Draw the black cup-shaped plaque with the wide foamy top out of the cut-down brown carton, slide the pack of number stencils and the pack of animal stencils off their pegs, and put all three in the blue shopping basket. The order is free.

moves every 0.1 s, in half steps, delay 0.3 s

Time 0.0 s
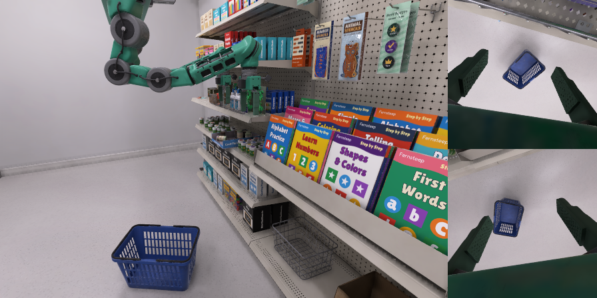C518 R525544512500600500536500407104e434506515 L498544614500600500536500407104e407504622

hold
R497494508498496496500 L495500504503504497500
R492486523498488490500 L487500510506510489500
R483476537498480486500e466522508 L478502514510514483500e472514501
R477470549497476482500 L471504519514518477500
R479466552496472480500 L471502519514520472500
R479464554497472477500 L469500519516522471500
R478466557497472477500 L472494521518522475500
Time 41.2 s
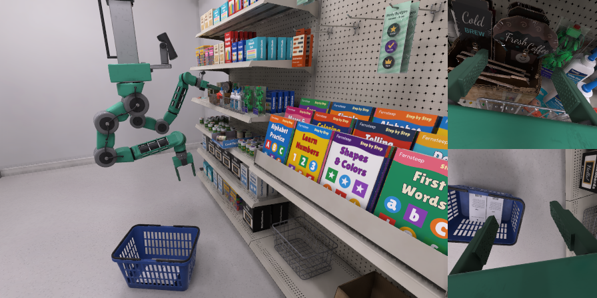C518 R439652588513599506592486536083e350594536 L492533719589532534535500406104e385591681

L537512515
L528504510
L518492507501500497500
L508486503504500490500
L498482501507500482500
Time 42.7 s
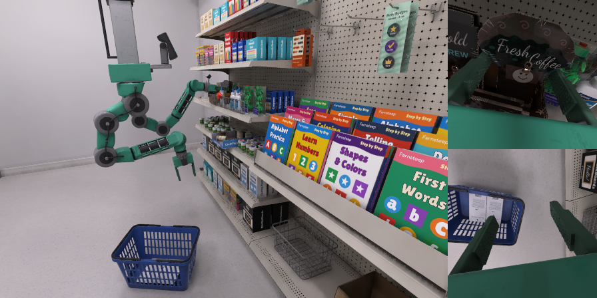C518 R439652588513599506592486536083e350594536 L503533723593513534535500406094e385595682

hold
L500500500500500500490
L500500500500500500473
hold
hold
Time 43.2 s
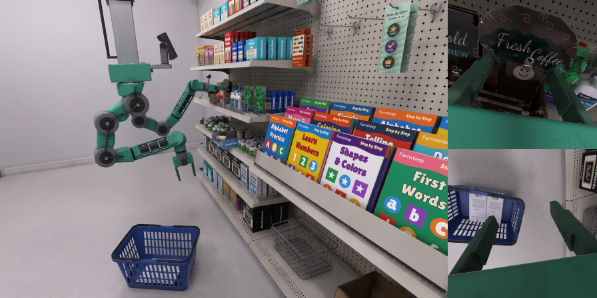C518 R439652588513599506592486536083e350594536 L503533723593513534535500406083e385595682

hold
hold
L500476500
L497454499
L497438499
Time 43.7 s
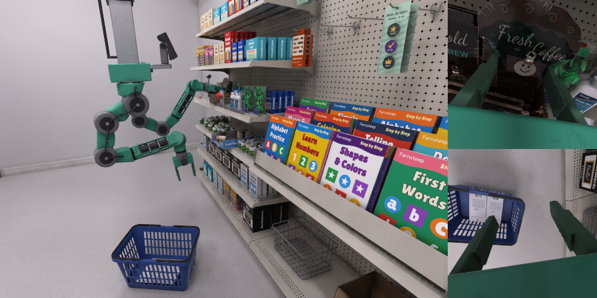C518 R439652587513599506592486536083e350594536 L503533723593513534535500406069e385595682

L492444497
L469456487
L442476476
L424492469
L414498467
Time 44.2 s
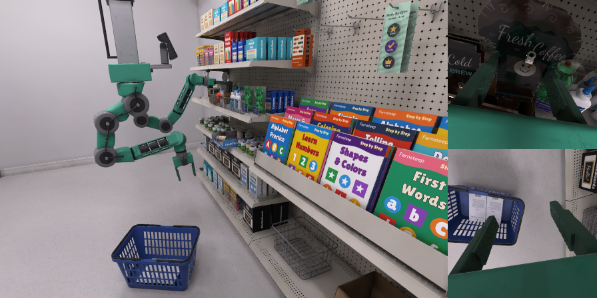C518 R440652588513599506592486536083e350594536 L502521722593513534535500406069e390590683

L412504465
L409508464
L403512460
L398518458
L399532460500500504500
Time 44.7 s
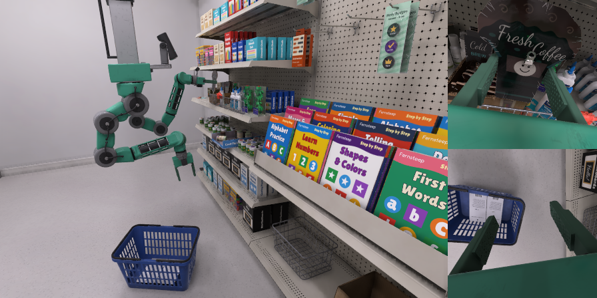C518 R439652588513599506592486536083e350594536 L481519714593513534535500406069e382594680

L405548464498500510500
L421574472494500516500
Re500502500 L435596480491500521500e394522469
L453612487490500524500
L464618491489500526500
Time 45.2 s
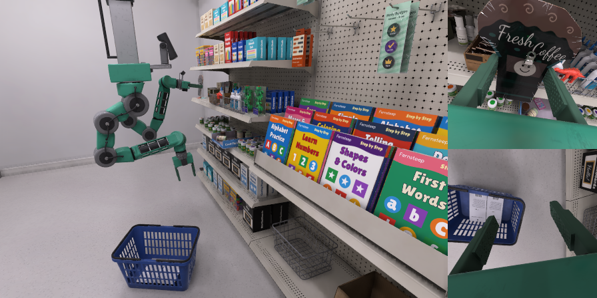C518 R439652587513599506592486536083e350594536 L456527705592517534535501406069e363602674

L469622493490500528500
L472620495490500528500
L470622495489498526500
L469620493489498526500
L467620494489500526500
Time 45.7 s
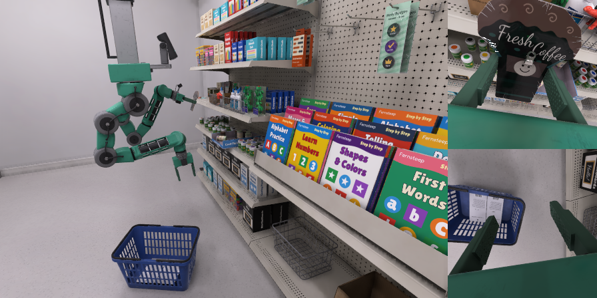C518 R439652587513599506592486536083e350595536 L445556702586539532534500406069e338607666

L469618493489500526500
L469618493490500528500
L468616492492500527500
L466618492489500526500
L465616493489500526500
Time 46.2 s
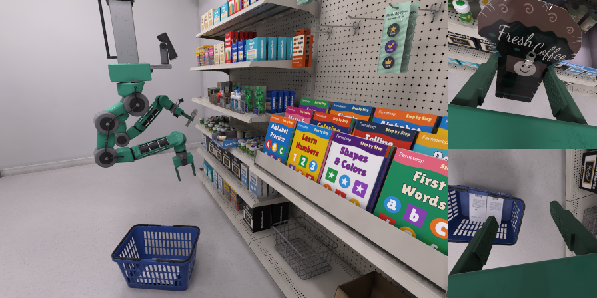C518 R439652587513599506592486536083e350595536 L437587700574561528535500406069e319606660

L465616493489500526500
L466616492489498526500
L466616492490498528500
L466612492492500527500
L465614493491500525500
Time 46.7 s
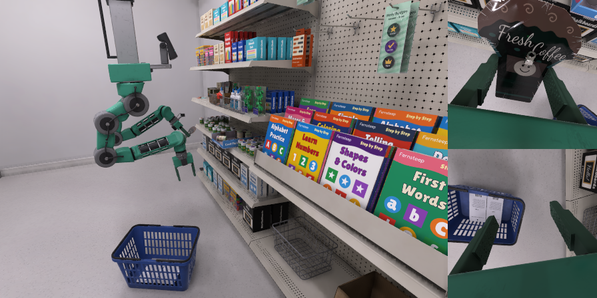C518 R439652587513599506592486536083e350595536 L428618698558579521535500406069e309603656

L466612492490500524500
L472594495491500521500
L476574495493500518500
L486540497496500510500
L496514500
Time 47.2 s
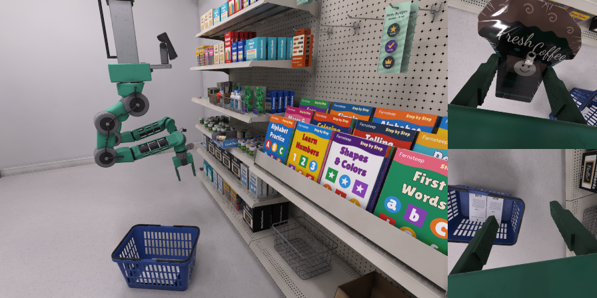C518 R439652587513599506592486536083e350595536 L419649696536592514535500407069e308603654

hold
hold
hold
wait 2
B500496500
B500490500
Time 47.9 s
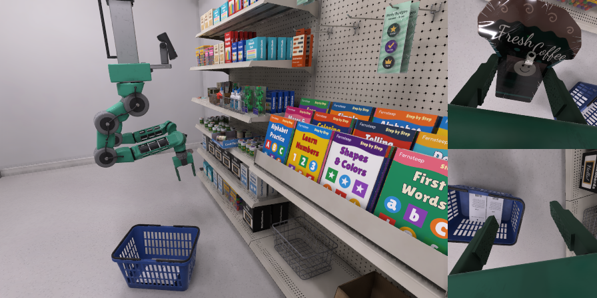C518 R439652587513599506592486536083e350595536 L417654696532594512535500407069e309604654

B501482500
B501475500
B501468500
B501462500
B501455500
B501450501
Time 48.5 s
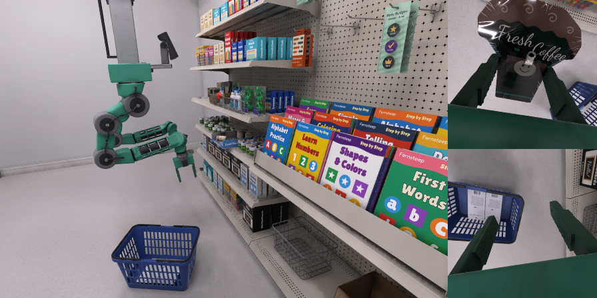C518 R442652582513599506592486536083e352595530 L420654691532594512535500406069e312604648

B502444501
B502439500
B502435500
B502432500
B502430501
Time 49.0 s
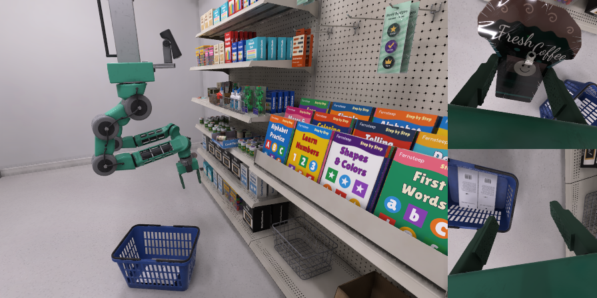C518 R451652559513599506592486536083e362595507 L429654668532594512536500407069e321604626

B502429500
B503426500
B503425500
B502426501
L500500500 B502427501
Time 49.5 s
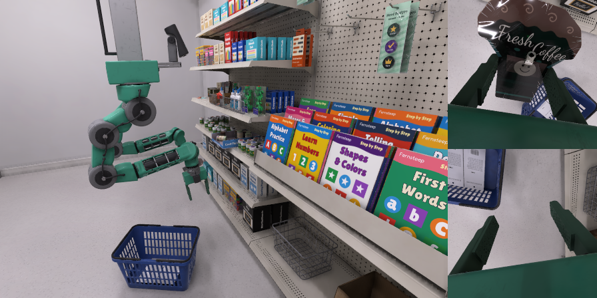C518 R465652526513599506592486536083e376595474 L443654634532594512536500407069e335604592

B502429500
B502431500
B502435500
B502438501
B502443501
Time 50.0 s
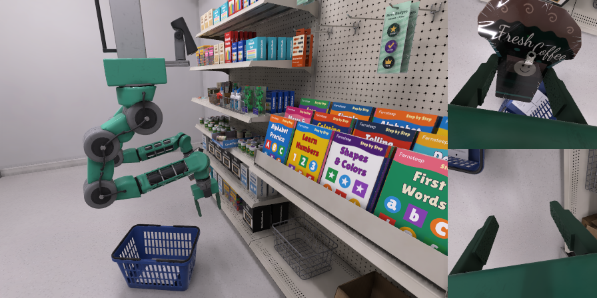C518 R480652489513599506592486536083e391595438 L458654598532594512536500407069e350604556

B502448500
B501453500
B501460500
B501466500
B501472500
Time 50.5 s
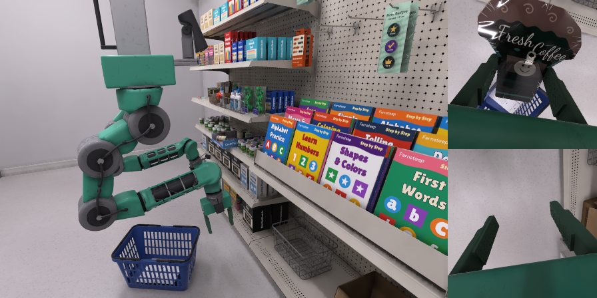C518 R493652460513599506592486536083e403595409 L470654568532594512536500407069e362604527

B501480500
B500488500
B500495500
hold
hold
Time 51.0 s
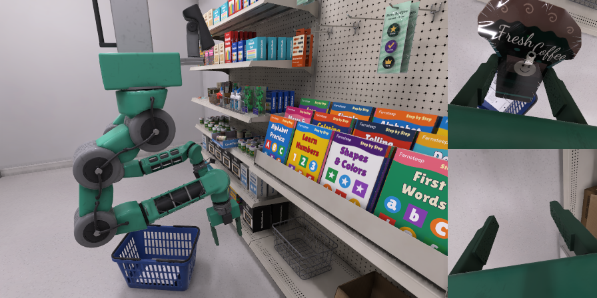C518 R500652443513599506592486536083e410595392 L477654552532594512536500407069e369604510

hold
hold
hold
hold
hold
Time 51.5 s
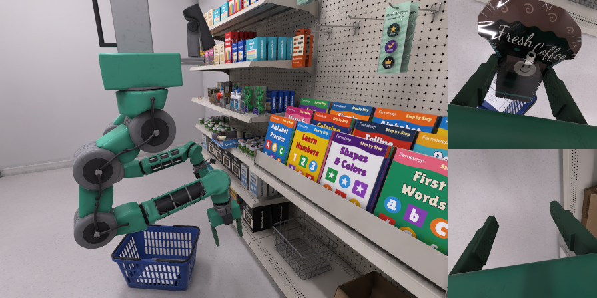C518 R500652444513599506592486536083e410595392 L477654552532594512536500407069e369604510

L474516496498500505500
L449534487496500510500
L422554479494500516500
L407560476492500516500
L403564476491500519500
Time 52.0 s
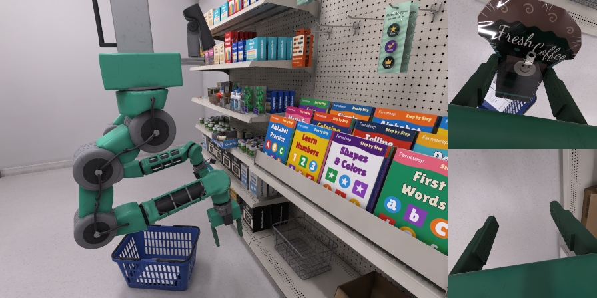C518 R500652444513599506592486536083e410595392 L476655552531594512536500407069e368603509

L403564476491500519500
L403566476491500521500
Re500498500 L400564475491500521500e483480455
L402562474491500519500
L402562474491498519500
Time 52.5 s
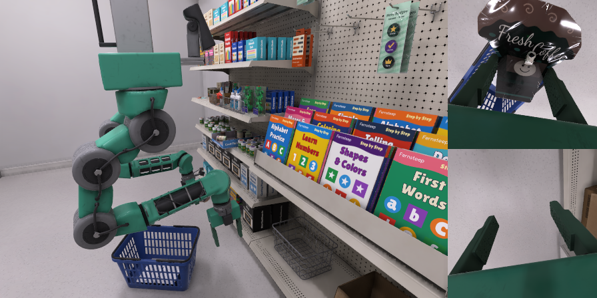C518 R500652443513599506592486536083e410595392 L453670546516599505536499407069e359596500

L403562476491500521500
L404564477491500521500
L406562477493500518500
L406566477493500518500
L413572478494500518500
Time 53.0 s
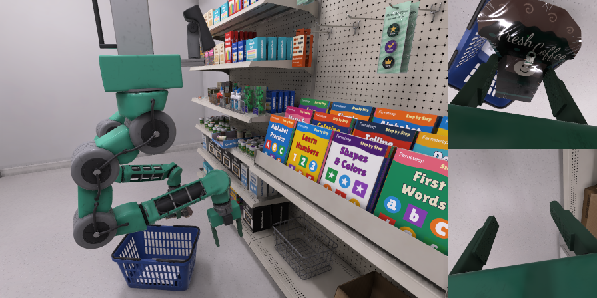C518 R500652443513599506592486536083e410594392 L427687540499600497536498407069e358590487

L427582481494500516500
L444592486496500512500
L460600493499500507500
L475606497500500504500
L486610497
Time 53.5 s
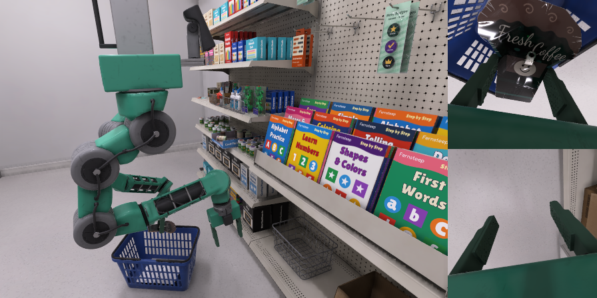C518 R500652443513599506592486536083e410594392 L404705533483598490537496407069e375591472

L493610499
L493610499
L495608498
L497610497
L497600497e535538587
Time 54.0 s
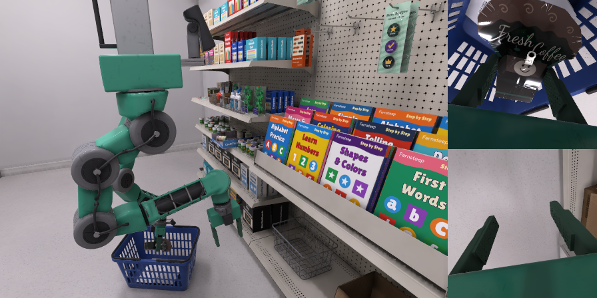C518 R500652443513599506592486536083e410594392 L398733532479597488537497407069e389602479

L495586498
L497568497
L499554498
L499546498
L499540498500500500520
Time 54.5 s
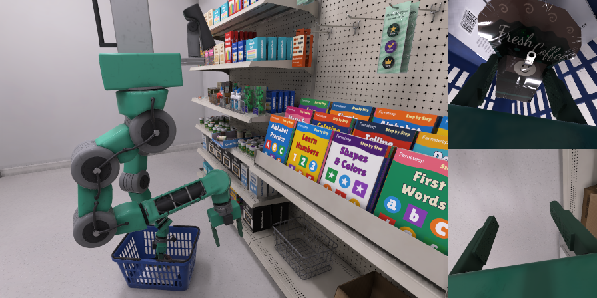C518 R500652443513599506592486536083e410593392 L397760531480597489537497407069e398613499

Re500506500 L500524500
Le508502529
hold
hold
hold
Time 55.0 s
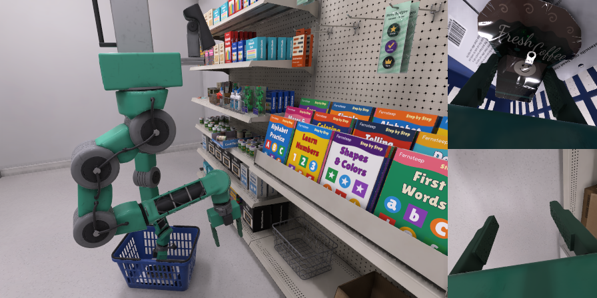C518 R500652444513599506592486536083e410594392 L397771532480597489537497407069e404617519

hold
hold
hold
hold
L499480498
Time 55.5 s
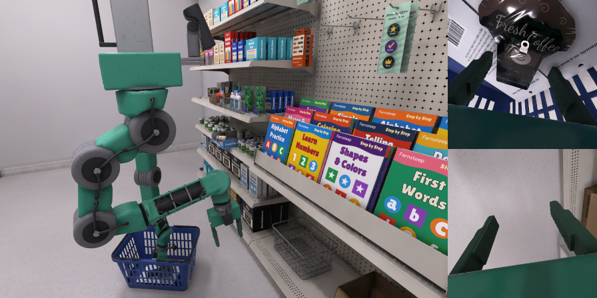C518 R500652444513599506592486536083e410594392 L397771531480597489537497407089e404617520

L500456500498500501500
L500430496
L501412497
L503396501
L505388507
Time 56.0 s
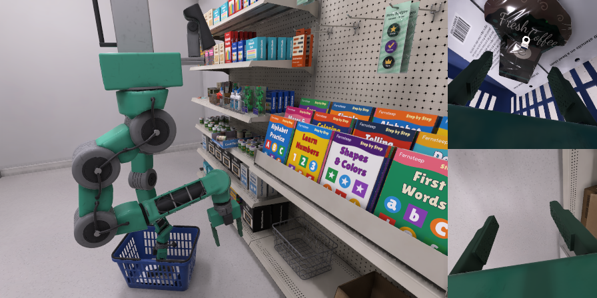C518 R500652444513599506592486536083e410594392 L397766531479597488537497407089e402616510

L505384507
L504386505
L503386503
L503386503
L504384505500502500500
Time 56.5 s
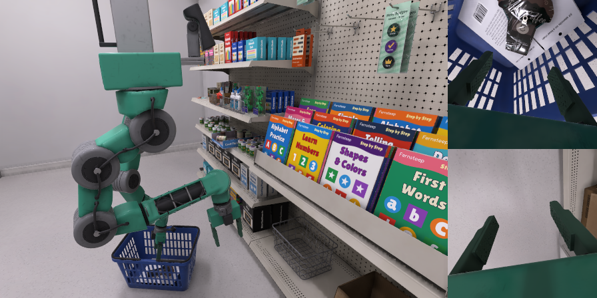C518 R500652444513599506592486536083e410594392 L398735532480597488537497407089e390602480

L504386505
L503388503
L503388503
L503404503
L503422503
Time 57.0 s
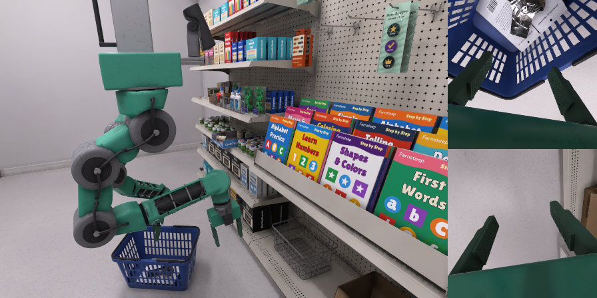C518 R500652443513599506592486536083e410594392 L399709532480597489537497407089e384592470

L501456502
L501482502
Le502510495
Le502510495
Le502510495
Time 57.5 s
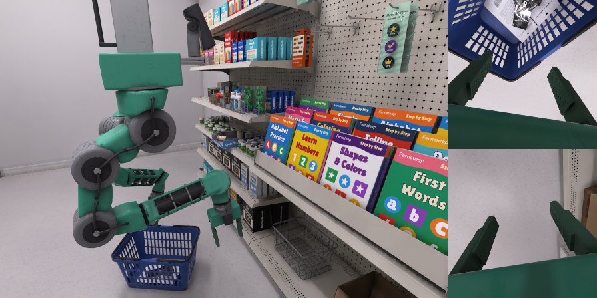C518 R500652443513599506592486536083e410594392 L399689533480597488537497407089e380583464

hold
hold
hold
hold
hold
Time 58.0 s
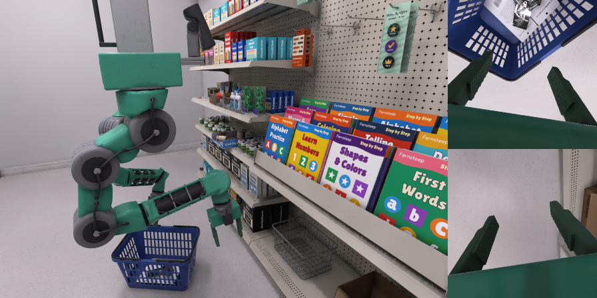C518 R500652443513599506592486536083e410594392 L400689533480597488537497407089e380583464

hold
hold
hold
hold
hold
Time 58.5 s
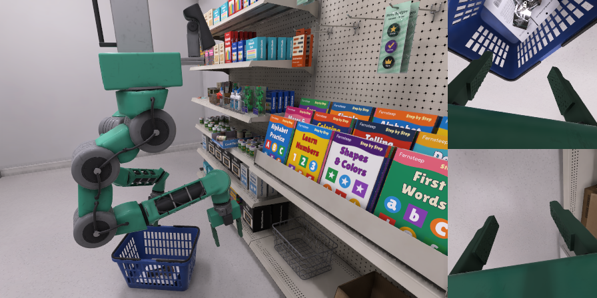C518 R500652443513599506592486536083e410594392 L400689533480597488537497407089e380583464

done
